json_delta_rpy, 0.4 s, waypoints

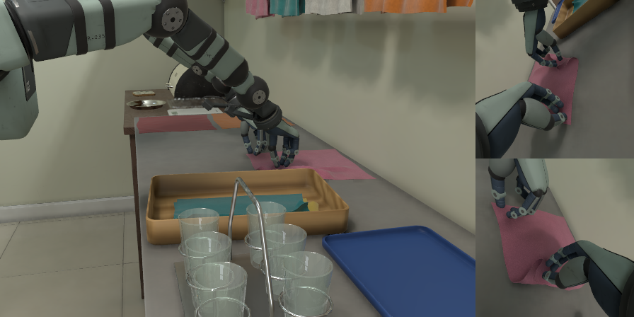R 646 49 21, 1 0 -100, 94 34 0, 8, tips 12 29 104, 20 49 105, 5 50 105, -8 34 55. L 625 182 16, 1 -1 -100, -63 78 -1, 8, tips 12 -29 104, 19 -49 105, 5 -49 105, -8 -34 56. Base. Camera 245 -889 342, 29 91 -29, 95 -30 0

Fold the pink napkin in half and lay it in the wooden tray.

{"right": {"position": {"x": -0.1, "y": 0.2, "z": -6.2}, "thumb": {"thumb_x": 0.3, "thumb_y": -0.2, "thumb_z": -0.2}, "index": {"index_x": 0.1, "index_y": 0.2, "index_z": 0.1}, "middle": {"middle_x": 0.0, "middle_y": 0.2, "middle_z": 0.1}, "ring": {"ring_x": 0.1, "ring_y": 0.1, "ring_z": 0.5}}, "left": {"position": {"x": 0.5, "y": 0.2, "z": -5.9}, "thumb": {"thumb_x": 0.3, "thumb_y": 0.1, "thumb_z": -0.3}, "index": {"index_x": 0.0, "index_y": -0.2, "index_z": 0.1}, "middle": {"middle_x": 0.0, "middle_y": -0.2, "middle_z": 0.1}, "ring": {"ring_x": 0.0, "ring_y": 0.0, "ring_z": 0.1}}, "base": {"forward": 0.0, "left": 0.1, "turn_left": 0.0}}
